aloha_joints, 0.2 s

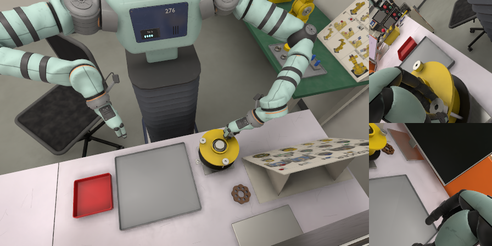R joints 76 86 -80 144 65 -67 89, 382 -199 245, 0 0 -100, 94 35 0, 20, tips 13 17 104, 13 62 106, 6 37 62. L joints 50 65 -59 103 120 -62 -38, 430 195 136, 0 0 -100, -2 100 0, 15, tips 15 -26 104, 17 -56 105, 3 -50 104. Torso joints 283. Base. Camera 732 -69 832, -49 12 -86, 23 97 1
[0.870, 1.143, -1.024, 1.793, 2.100, -1.089, -0.668, 0.18, 0.015, -0.026, 0.104, 0.017, -0.056, 0.105, 0.003, -0.050, 0.104, 1.321, 1.499, -1.399, 2.516, 1.142, -1.167, 1.557, 0.25, 0.013, 0.017, 0.104, 0.013, 0.062, 0.106, 0.006, 0.037, 0.062, 0.283, 0.000, 0.000, 0.000]

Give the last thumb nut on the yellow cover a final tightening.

[0.872, 1.143, -1.025, 1.800, 2.108, -1.102, -0.675, 0.01, 0.011, -0.046, 0.096, 0.017, -0.039, 0.099, 0.004, -0.045, 0.102, 1.320, 1.503, -1.398, 2.522, 1.139, -1.168, 1.560, 0.25, 0.013, 0.017, 0.104, 0.013, 0.062, 0.106, 0.006, 0.037, 0.062, 0.283, 0.000, 0.000, 0.000]
